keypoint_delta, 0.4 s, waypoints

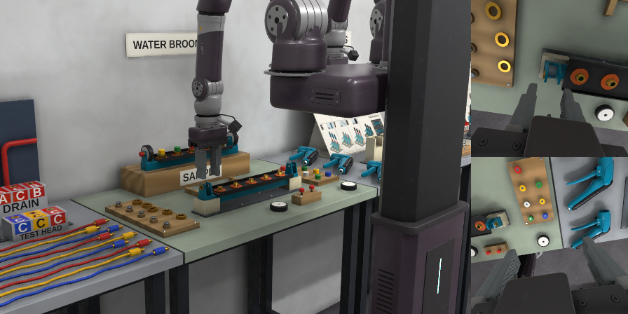R 309 223 1815, 0 100 0, 73 0 68, 94. L -70 380 1449, 0 100 1, 73 -1 68, 37. Base. Camera 1298, 0 23 97, 100 0 0

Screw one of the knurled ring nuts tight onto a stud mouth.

R500500499500500501500499501 L441518439498501498498499498 B500500500
